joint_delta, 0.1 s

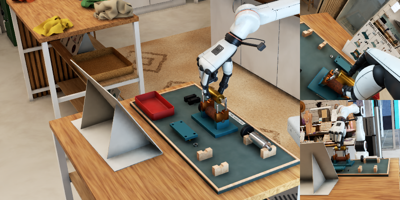R joints -13 -11 105 -19 56 -20, 567 117 152, 4 -12 -99, 95 30 1, 14, tips 22 41 176, 21 91 178, 10 62 91, -14 59 81, -31 59 73. Torso joints 334. Camera 970 1722 994, -9 -88 -46, -99 14 -8

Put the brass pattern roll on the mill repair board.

R493509440478564484486t503531490i505469489m500501499r500501499l500500499
